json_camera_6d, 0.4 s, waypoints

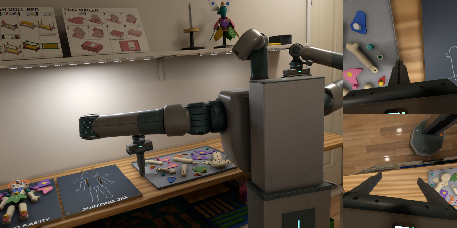R 664 -74 1503, 8 98 18, -98 11 -18, 128. L -154 310 1496, 8 98 18, -90 15 -41, 3. Base. Camera 1356, -8 -98 -18
{"right": {"position": [0.664, -0.074, 1.503], "rotation": [0.192, 0.158, -0.969, -0.978, 0.106, -0.177], "gripper": 0.128}, "left": {"position": [-0.154, 0.310, 1.496], "rotation": [0.431, 0.132, -0.893, -0.899, 0.150, -0.411], "gripper": 0.003}, "base": [0.000, 0.000, 0.000]}

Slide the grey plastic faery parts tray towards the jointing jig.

{"right": {"position": [0.664, -0.074, 1.503], "rotation": [0.192, 0.158, -0.969, -0.978, 0.106, -0.177], "gripper": 0.128}, "left": {"position": [-0.184, 0.316, 1.472], "rotation": [0.433, 0.129, -0.892, -0.898, 0.145, -0.415], "gripper": 0.000}, "base": [0.000, 0.000, 0.000]}
